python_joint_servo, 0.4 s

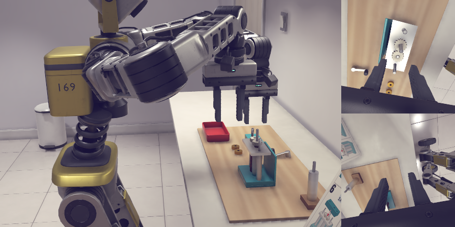R joints 121 70 -99 128 -69 100 -31, 317 -266 293, 0 0 -100, -100 0 0, 37. L joints 102 12 -102 86 102 -82 -19, 448 3 194, 0 0 -100, -100 0 0, 41. Torso joints 432. Base. Camera 140 -1178 581, 5 96 -29, 100 -6 -3
right.servo_j([2.116, 1.228, -1.720, 2.229, -1.205, 1.749, -0.549])
right.gripper.move(0.037)
left.servo_j([1.772, 0.217, -1.779, 1.503, 1.778, -1.428, -0.324])
left.gripper.move(0.041)
torso.move(0.432)
base.move(0.000, 0.000, 0.000)

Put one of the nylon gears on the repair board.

right.servo_j([2.116, 1.227, -1.720, 2.228, -1.205, 1.749, -0.550])
left.servo_j([1.748, 0.221, -1.788, 1.504, 1.757, -1.409, -0.327])
